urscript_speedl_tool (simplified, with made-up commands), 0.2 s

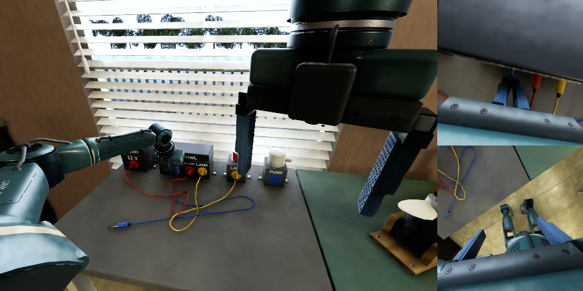R 84 122 155, 0 100 0, 87 0 -50, 110. L -177 444 609, 5 94 33, 99 1 -17, 12. Base. Camera 492, 0 47 88, 100 0 0

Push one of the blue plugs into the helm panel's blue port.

right: speedl(in_tool([0.000, 0.000, 0.000, 0.00, 0.00, 0.00]), a=5)
right: rq_move(0)
left: speedl(in_tool([0.020, 0.000, 0.007, 0.00, 0.00, 0.00]), a=5)
left: rq_move(255)
set_base([0.000, 0.000, 0.00])
